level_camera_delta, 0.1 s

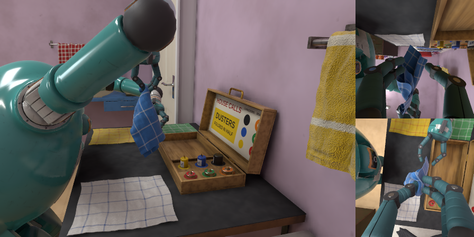R -115 111 828, -14 94 32, 91 0 42, 0, tips 0 4 144, 12 23 145, -12 19 145. L -93 272 935, 4 38 -92, 100 1 5, 42, tips 0 30 146, 12 -29 147, -12 -29 147. Base. Camera 413, 0 25 97, 100 -2 0

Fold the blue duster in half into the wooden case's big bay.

R500500500t500501500i500500500m500499500 L509496490499501500501t500500500i500500500m500500500 B500500500
